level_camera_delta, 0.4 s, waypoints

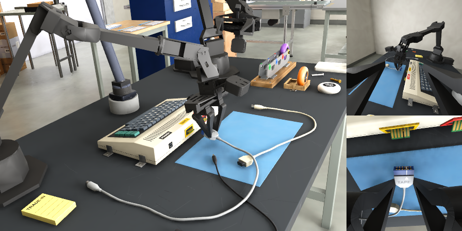R 72 402 788, 13 99 -10, 59 1 81, 29. L 157 206 1056, -39 13 -91, -92 -5 39, 66. Camera 442, -3 41 91, 100 8 0

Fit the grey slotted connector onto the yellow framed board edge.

R482509510500497500490 L500500500
